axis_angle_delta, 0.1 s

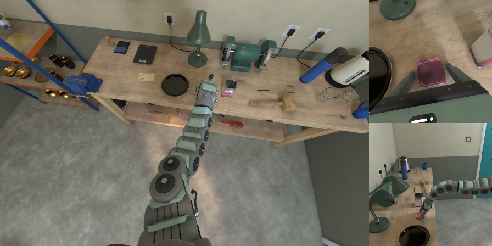R 854 -50 899, 50 0 -87, 0 -100 0, 96. Camera 275 9 1685, 36 6 -93, 16 -99 0

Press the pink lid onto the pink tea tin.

position: 0.0 0.0 0.0; rotation: -0.07 -0.98 -0.17 0.1; gripper: 6.8
